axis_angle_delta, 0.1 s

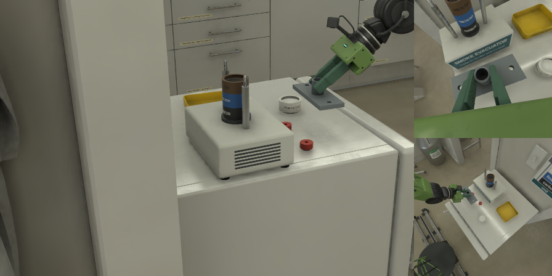R 818 -39 128, 68 -33 -66, -43 -90 0, 27. Base. Camera 1713 963 627, -47 -78 -42, -84 54 -4

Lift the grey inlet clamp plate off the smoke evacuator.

position: -2.8 1.0 -4.2; rotation: 0.02 0.09 -1.00 0.9; gripper: 1.7
base: 0.0 0.0 0.0
